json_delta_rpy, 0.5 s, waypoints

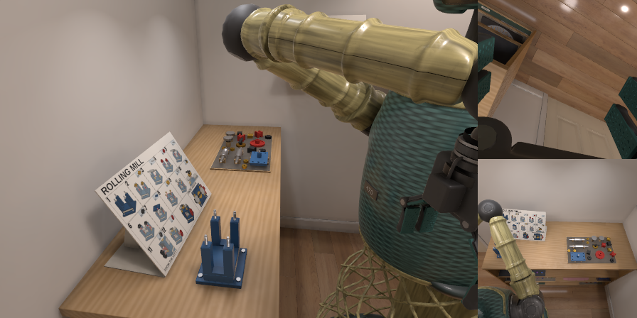R 296 329 338, 0 0 -100, 0 100 0, 112. Base. Camera 585 575 624, -7 -90 -44, -100 8 -1

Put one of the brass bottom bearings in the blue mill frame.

{"arm": {"position": {"x": -2.4, "y": 0.0, "z": 0.6}, "rotation": {"roll": 0.0, "pitch": -0.1, "yaw": 0.0}}, "base": {"forward": 69.1, "left": -0.1, "turn_left": -0.1}}
